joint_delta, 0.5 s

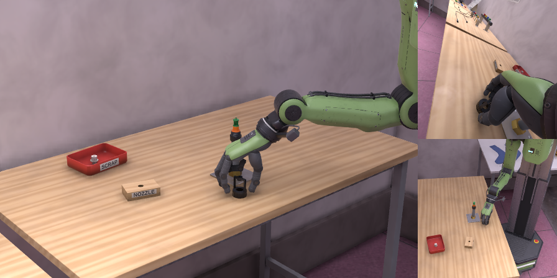R joints -7 2 104 -57 3, 456 -168 824, 5 0 -100, 100 -4 5, 42, tips 15 18 125, 24 76 126, 6 76 125, -10 40 66. Torso joints 807. Base. Camera 634 1298 1528, -7 -93 -37, -100 7 0

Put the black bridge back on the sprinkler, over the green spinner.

R499500486515500490t500506500i500494500m500495500r500500500 B500500500
